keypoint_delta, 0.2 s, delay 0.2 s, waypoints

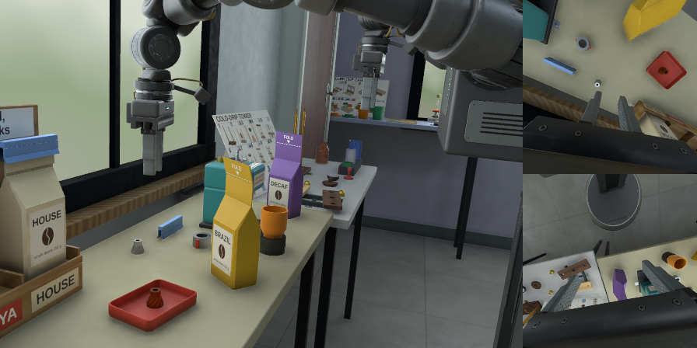R 262 58 1153, 0 100 0, -31 0 -95, 110. L -185 181 847, 1 100 0, -6 0 -100, 30. Base. Camera 364, 1 21 98, 100 -7 0

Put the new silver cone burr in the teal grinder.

R500501500 L471590540498500491498500509 B500500500
